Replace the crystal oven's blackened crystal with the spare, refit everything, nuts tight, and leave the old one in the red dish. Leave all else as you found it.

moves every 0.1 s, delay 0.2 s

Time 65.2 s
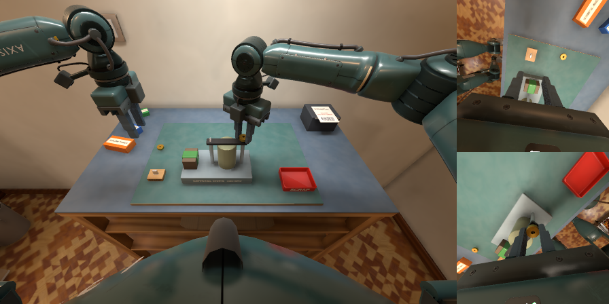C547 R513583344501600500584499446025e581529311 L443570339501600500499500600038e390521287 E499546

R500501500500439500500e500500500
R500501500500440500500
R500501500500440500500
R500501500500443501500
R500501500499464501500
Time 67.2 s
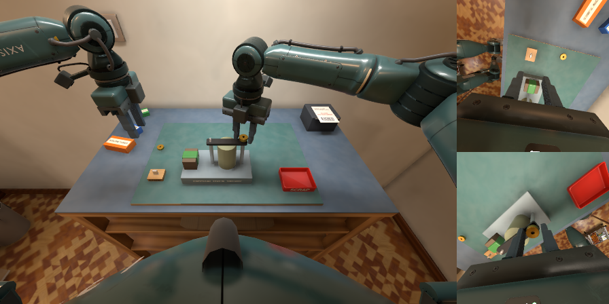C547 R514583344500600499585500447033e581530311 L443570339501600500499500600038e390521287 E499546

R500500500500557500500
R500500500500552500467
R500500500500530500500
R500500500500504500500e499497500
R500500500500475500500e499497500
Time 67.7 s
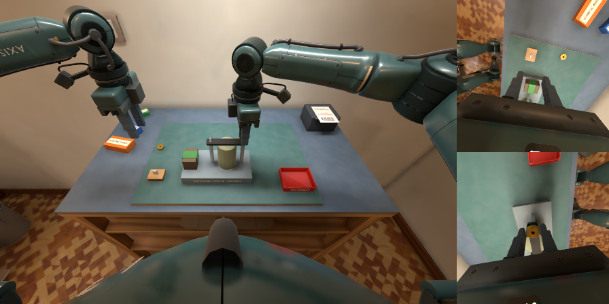C547 R513583344500600500503500400025e581529311 L443570339501600500499500600038e390521287 E499546

R500500500500454500500
R500500500500445500500
R500500500500443500500
R500500500500443500500e500501500
R500500500500443500500
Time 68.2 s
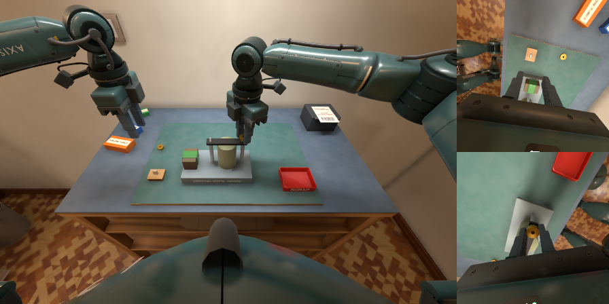C547 R513583344501600500562499422024e581529311 L443570339501600500499500600038e390521287 E499546

R500500500500443500500
R500500500500443500500e501503500
R500500500500443501500
R500500500499443501500e500500500
R500500500499443500500
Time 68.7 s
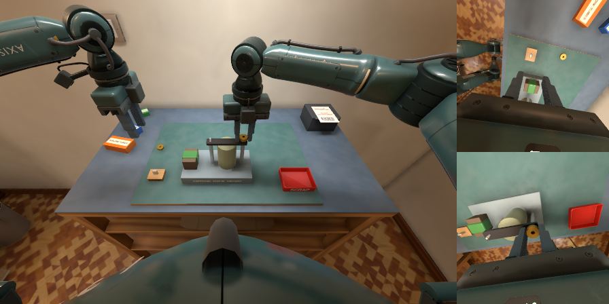C547 R513583343501600500599499516024e581531311 L443570339501600500499500600038e390521287 E499546

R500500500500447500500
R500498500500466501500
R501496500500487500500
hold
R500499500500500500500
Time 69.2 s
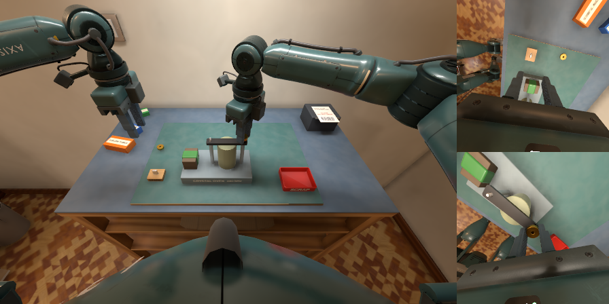C547 R513582344500600500555500583024e581531311 L443570339501600500499500600038e390521287 E499546

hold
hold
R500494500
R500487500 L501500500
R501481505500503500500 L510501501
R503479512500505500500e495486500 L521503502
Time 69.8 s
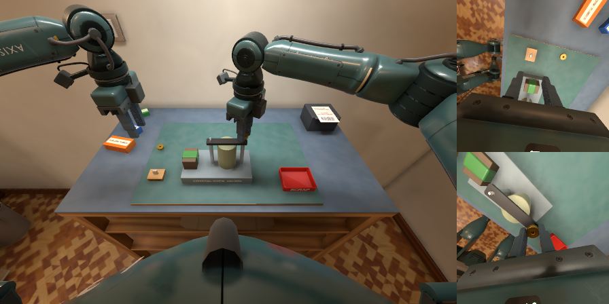C547 R514580344501600499555500584024e581531311 L443570339501600500499500600038e390521287 E499546

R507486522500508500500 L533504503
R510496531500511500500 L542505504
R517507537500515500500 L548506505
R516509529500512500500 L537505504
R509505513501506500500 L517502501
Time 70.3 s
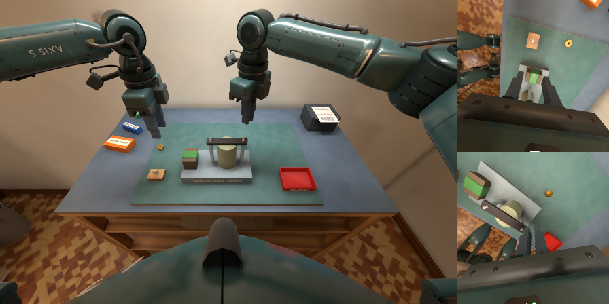C547 R517574354501600499566500575005e579527312 L459572341501600500499500600038e398521294 E499546

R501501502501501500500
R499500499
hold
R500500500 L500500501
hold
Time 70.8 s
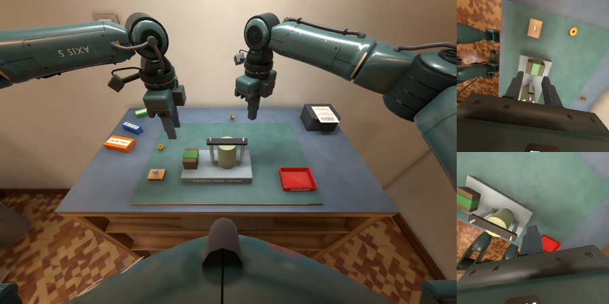C547 R520576360500600499572500569000e578528312 L466573341501600500499500600038e405520299 E499546

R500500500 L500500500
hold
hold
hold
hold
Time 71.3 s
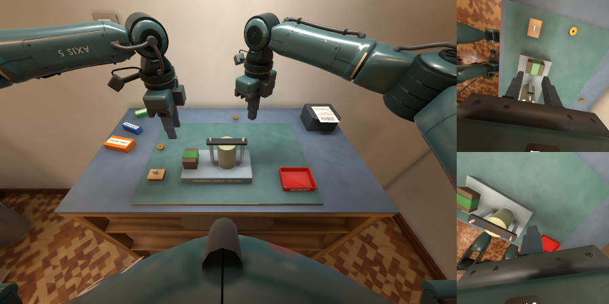C547 R520576360500600499572500569000e578528312 L466573341501600500499500600038e405520299 E499546

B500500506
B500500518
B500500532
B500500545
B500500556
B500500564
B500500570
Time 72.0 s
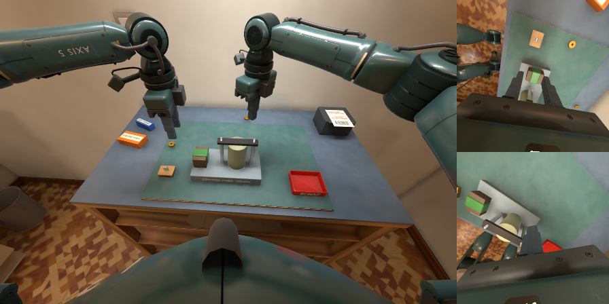C547 R520576360500600499572500569000e578528312 L466573341501600500499500600038e404520299 E499546

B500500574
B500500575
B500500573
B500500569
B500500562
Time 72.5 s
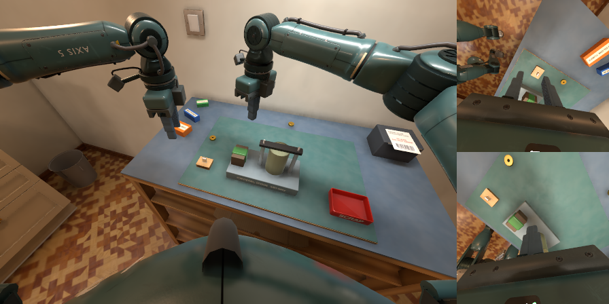C547 R520576360500600499572500569000e578528312 L466573341501600500499500600038e404520299 E499546

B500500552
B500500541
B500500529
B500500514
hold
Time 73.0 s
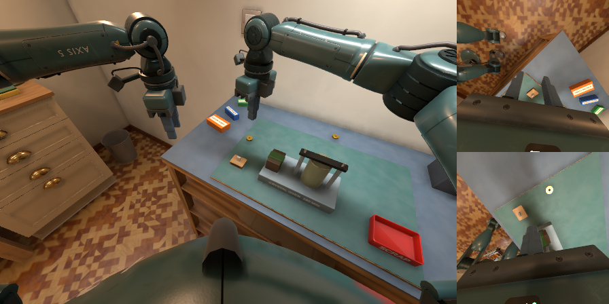C547 R521576360501600499572500569000e578528312 L466573341501600500499500600038e405520299 E499546

hold
R511503503501505499540 B500500500
R522507505502510499540
R535511508504516498540
R545513511505520498536
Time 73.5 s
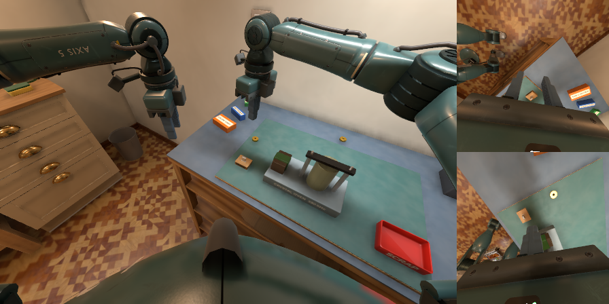C547 R522576360501600500574499567000e579528312 L466573341501600500499500600038e405520299 E499546

R550514513505522498500
R551515513506523498500e528502488
R551515512507523498500
R551514512507523499500
R551514513507523500500
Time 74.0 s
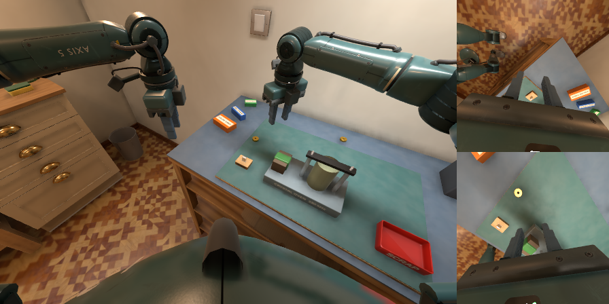C547 R545583366506600508593492536042e593531307 L466572341501600500499500600038e404520299 E499546

R551515513507523500500
R551515512507523500500
R551515512508522500500
R551514513508522501500e516505488
R551514513509522502500e514504488
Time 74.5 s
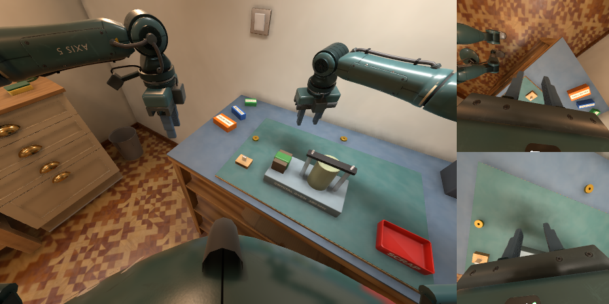C547 R573591373512598517599489492042e606535299 L466572341501600500499500600038e405520299 E499546

R551514513509522502500
R550516512508521502500
R549518512507516501500
R546523510504509501500
R540527509502504500500
